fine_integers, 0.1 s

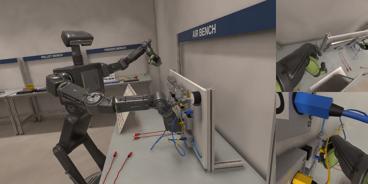R 690 -51 155, 15 90 -42, 24 -44 -87, 2, tips 17 34 106, 19 57 108, 6 45 62, -10 43 56, -22 42 51. L 398 440 409, -1 -70 -71, -87 -35 36, 14, tips 17 -26 106, 17 -67 107, 6 -44 75, -9 -40 66, -21 -39 60. Base. Camera 842 -840 554, -42 87 -25, 91 41 -11
68981,-5085,15541,-20076,-1478,-2999,191,1655,3398,10617,1912,5654,10756,647,4524,6204,-1010,4320,5570,-2209,4222,5064,39788,44003,40934,20897,-12195,4818,1425,1741,-2631,10589,1738,-6744,10741,585,-4367,7467,-948,-4022,6649,-2114,-3901,5970,0,0,0

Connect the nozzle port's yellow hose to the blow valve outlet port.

69069,-5085,15727,-20070,-1481,-3011,0,1874,4080,10210,2032,4837,10340,650,4447,6274,-1022,4343,5557,-2172,4222,5055,39816,44023,40922,20894,-12192,4818,1467,1735,-2627,10581,1732,-6744,10734,579,-4368,7477,-949,-4024,6661,-2092,-3900,6013,11,4,2
